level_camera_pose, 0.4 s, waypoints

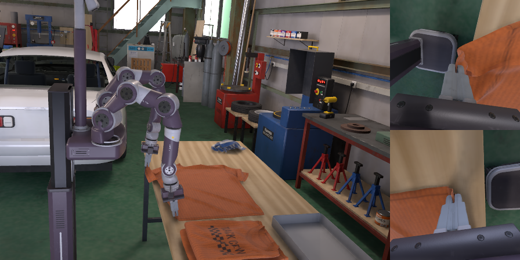R -33 802 1470, 18 98 4, -96 18 -23, 3. L -222 769 1956, -13 99 -3, 97 13 18, 3. Base. Camera 1654, 2 27 96, 100 -7 0
R492700618518598504404518477003 L444692739487599497597513518003 B500500500

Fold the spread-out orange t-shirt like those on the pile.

R492700618518598504404518477000 L445691739486599497597514518001
